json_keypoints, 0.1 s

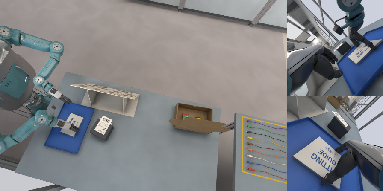R 555 -212 878, 1 0 -100, 99 -17 1, 96, tips 15 -14 122, 21 101 126, 5 101 125. L 494 -50 943, 49 -15 -86, -82 26 -51, 33, tips 15 -23 124, 21 -70 125, 4 -72 125. Base. Camera 1079 -369 2056, -4 39 -92, 98 18 3
{"right": {"points": [554.3, -212.5, 998.5, 498.2, -202.6, 878.0, 612.4, -222.4, 879.0], "thumb": [15.2, -13.9, 122.1], "index": [21.2, 101.2, 125.7], "middle": [4.7, 101.4, 125.2]}, "left": {"points": [435.1, -32.6, 1045.9, 471.9, -43.3, 929.2, 515.4, -57.1, 956.2], "thumb": [15.4, -23.4, 123.6], "index": [20.7, -70.4, 124.9], "middle": [4.1, -72.4, 124.8]}, "base": [0.0, 0.0, 0.000]}

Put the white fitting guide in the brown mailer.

{"right": {"points": [554.5, -212.1, 997.4, 503.8, -201.9, 877.1, 606.7, -222.5, 877.8], "thumb": [15.4, -3.3, 124.7], "index": [21.0, 92.5, 128.0], "middle": [4.9, 97.3, 125.5]}, "left": {"points": [436.4, -41.6, 1040.5, 474.3, -53.7, 923.8, 520.2, -68.3, 954.0], "thumb": [15.4, -21.4, 124.6], "index": [20.7, -71.7, 125.4], "middle": [4.1, -72.5, 125.3]}, "base": [0.0, -0.1, 0.000]}
